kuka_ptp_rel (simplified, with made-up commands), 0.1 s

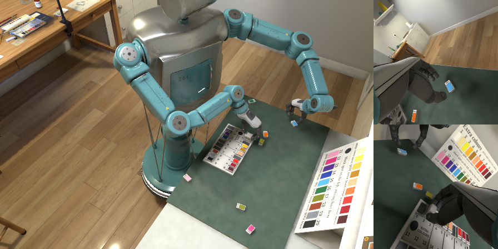R joints 61 -7 -90 93 18 -87 74, 383 156 55, 0 -1 -100, 93 38 0, 27, tips 16 26 124, 21 68 125, 4 69 125. L joints 80 49 -92 74 94 -108 -163, 424 392 64, 0 0 -100, 99 -16 0, 44, tips 15 -18 124, 21 -77 125, 4 -76 125. Torso joints 295. Base. Camera 964 -546 1102, -56 35 -75, 53 85 1

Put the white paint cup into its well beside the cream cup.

R: PTP_REL {A1 -0.10, A2 -0.73, A3 -0.20, A4 -0.91, A5 0.23, A6 0.86, A7 -0.89}
R: GRIP(12.1)
L: PTP_REL {A1 -0.16, A2 0.19, A3 0.01, A4 -0.61, A5 -0.31, A6 0.15, A7 -0.85}
